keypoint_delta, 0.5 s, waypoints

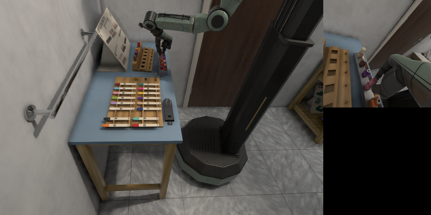R 36 557 1108, 0 100 1, 70 0 71, 5, tips 19 40 148, 21 73 151, 8 54 76, -13 52 68. Base. Camera 1415, 4 69 72, 100 -6 0

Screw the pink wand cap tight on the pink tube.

R484479500497500482500500513t502491500i499509499m500498508r500497508 B500500500
